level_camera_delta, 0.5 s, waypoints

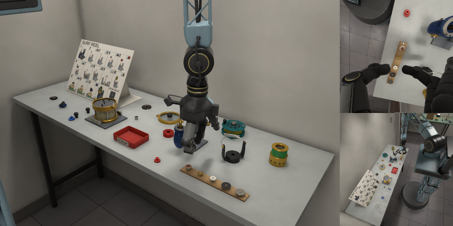R 77 497 786, -1 100 0, 43 1 90, 27, tips 0 -27 158, 30 125 156, 0 24 160, -30 125 157. Base. Camera 619, 0 44 90, 100 0 0

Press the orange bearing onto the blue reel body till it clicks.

R485555531500517500499t500500500i500500499m500501500r500500499 B500500500
